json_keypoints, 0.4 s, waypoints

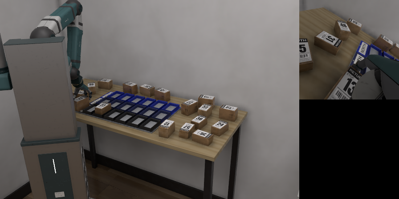R 371 -95 62, 2 26 -96, 73 -66 -16, 96, tips 15 -20 118, 21 111 122, 4 115 121. Base. Camera -1471 -329 851, 91 -10 -40, -12 -99 -3
{"arm": {"points": [368.6, -127.1, 178.1, 328.7, -57.1, 71.9, 413.9, -133.6, 52.9], "thumb": [15.3, -20.4, 117.8], "index": [20.9, 110.8, 122.1], "middle": [3.9, 114.7, 120.5]}, "base": [0.0, 0.0, 0.000]}

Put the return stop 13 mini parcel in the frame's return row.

{"arm": {"points": [368.5, -126.8, 176.6, 328.6, -57.0, 70.3, 413.7, -133.6, 51.4], "thumb": [16.1, -20.4, 118.2], "index": [21.0, 114.5, 119.2], "middle": [3.9, 114.7, 120.4]}}
